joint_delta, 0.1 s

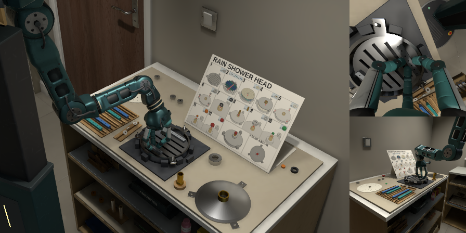R joints 36 6 93 -31 -78 -136, 326 -258 67, -15 5 -99, -14 99 7, 14, tips 0 -14 152, 17 10 153, -11 6 152. Torso joints 797. Base. Camera -820 -784 1171, 74 29 -61, 39 -92 3

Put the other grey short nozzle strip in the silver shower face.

R498498493497509507486t500502499i494496497m503498498 B500500500
